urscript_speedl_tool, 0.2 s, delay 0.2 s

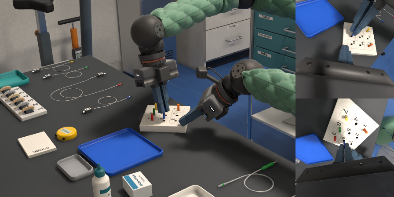R 7 580 1192, 15 97 -21, 83 0 56, 5. L 62 602 1155, -74 64 21, 28 0 96, 0. Camera 1437, -2 42 91, 100 6 0

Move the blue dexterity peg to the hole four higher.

speedl(in_tool([0.002, -0.001, 0.004, 0.00, 0.00, 0.00]), a=5) # right
rq_move(255) # right
speedl(in_tool([0.000, 0.000, 0.000, 0.00, 0.00, 0.00]), a=5) # left
rq_move(255) # left
